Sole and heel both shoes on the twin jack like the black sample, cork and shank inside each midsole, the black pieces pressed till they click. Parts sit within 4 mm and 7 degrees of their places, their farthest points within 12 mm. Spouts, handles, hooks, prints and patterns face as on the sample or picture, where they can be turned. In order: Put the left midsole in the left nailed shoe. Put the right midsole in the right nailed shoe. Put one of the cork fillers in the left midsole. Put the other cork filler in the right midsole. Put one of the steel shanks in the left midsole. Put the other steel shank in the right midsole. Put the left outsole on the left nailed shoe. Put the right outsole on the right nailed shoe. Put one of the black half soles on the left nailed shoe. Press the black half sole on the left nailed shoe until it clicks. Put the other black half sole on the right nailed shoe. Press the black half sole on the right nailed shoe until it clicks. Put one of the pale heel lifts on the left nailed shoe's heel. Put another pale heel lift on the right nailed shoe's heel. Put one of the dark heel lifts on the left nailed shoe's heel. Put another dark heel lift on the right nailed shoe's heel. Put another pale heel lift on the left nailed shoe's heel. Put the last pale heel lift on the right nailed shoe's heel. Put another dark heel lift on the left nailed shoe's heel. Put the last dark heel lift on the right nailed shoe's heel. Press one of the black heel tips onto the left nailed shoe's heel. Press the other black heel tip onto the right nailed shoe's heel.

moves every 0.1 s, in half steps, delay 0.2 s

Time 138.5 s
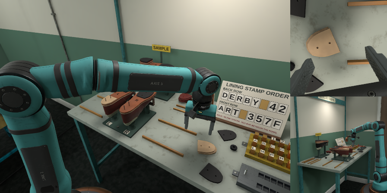C532 R550631378500600501407499537086

R520548487
R507530495
hold
hold
hold
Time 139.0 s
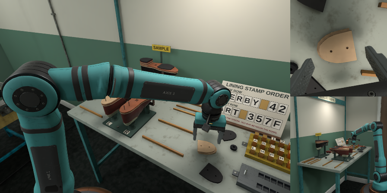C532 R556640376500600501404500528086

hold
R500512500
R502526502
R505542503
R505546503
R502540502
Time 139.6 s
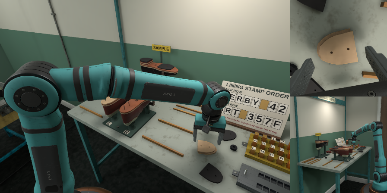C532 R556642376500600501404500528086

R500530500
R498518498
hold
hold
hold
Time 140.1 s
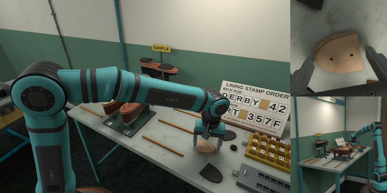C532 R557650376500600501404500528086

R498498500498500500474
hold
hold
hold
hold
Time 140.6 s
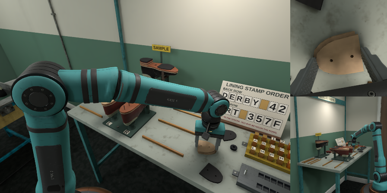C532 R557650376500600500404500528072

hold
R496478501
R490456502500504500500
R471430511502516500500
R447416521502532500500
R420412533500548500500
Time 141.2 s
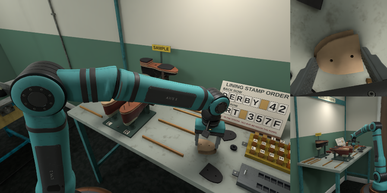C532 R556645377500600500405500530071

R401416540500560500500
R390424546500568500500
R382428548500572500500
R380432550500574500500
R378434550500574500500
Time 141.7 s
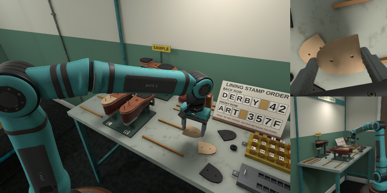C532 R538630384500600500423500564071

R378436550500576500500
R378438550500576500500
R376438550502576502500
R377440552502576502500
R377440552502576502500
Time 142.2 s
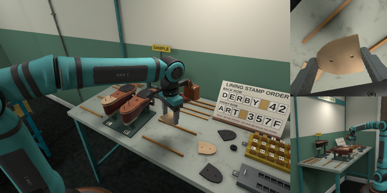C532 R514617394501600499465501594071

R377440552500576500500
R377442552500578500500
R375444553500578500500
R376452550500578502500
R378464550500574502500
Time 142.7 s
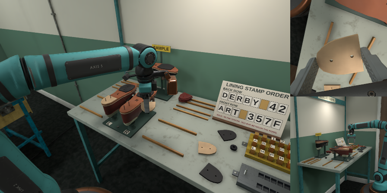C532 R490606404501600499517500599071

R394486544500566502500
R413506536500554502500
R441522524502536502500
R466530514
R485524507
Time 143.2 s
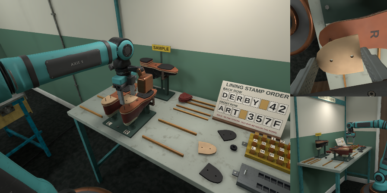C532 R470604412500600499556501583071

R494514501500504500500
hold
hold
hold
hold
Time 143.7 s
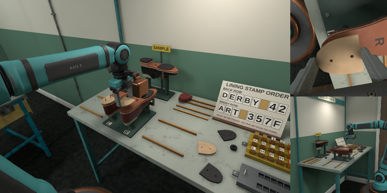C532 R469607413500600499560500580071

hold
R500500498
R500504498
R500508498
R500512498
R498512498
R498514498
R498514498
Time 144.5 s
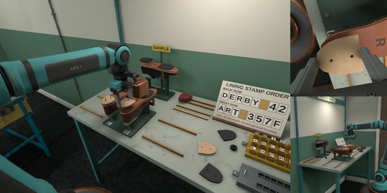C532 R469609413500600500559500580071

R498514498
R500518498
R500522498
R500522498
R498522498
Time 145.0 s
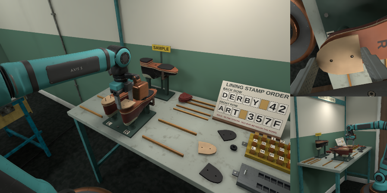C532 R469611413500600500559500580071

R498520498
R498520498
R500520498
R500518498
hold
